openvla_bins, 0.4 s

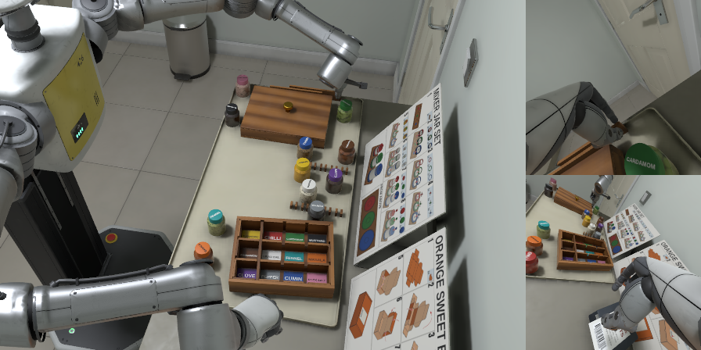R -18 294 941, -1 65 76, 70 -54 47, 32, tips 13 17 134, 16 84 135, 7 47 80, -11 44 72. L 241 -266 1623, 4 51 86, -21 85 -49, 4, tips 16 -36 134, 17 -64 136, 7 -47 80, -11 -43 71. Base. Camera 1099, 0 -65 -76

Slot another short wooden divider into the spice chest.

128 128 128 128 128 128 77 128 128 128 128 128 128 128 128 128 128 128 128 128 128 130 128 128 128 0 129 124 128 129 134 128 128 128 128 128 128 128 128 128 128
